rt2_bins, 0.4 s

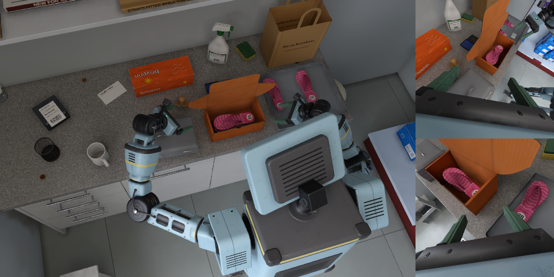R 509 -175 125, 44 56 -70, 78 -62 0, 82. L 522 288 285, 31 -67 -67, -91 -41 0, 110. Base. Camera -140 418 1638, 37 -14 -92, -27 -96 4

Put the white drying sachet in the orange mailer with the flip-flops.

0 123 96 118 129 126 73 65 128 128 128 128 128 128 0 128 128 128
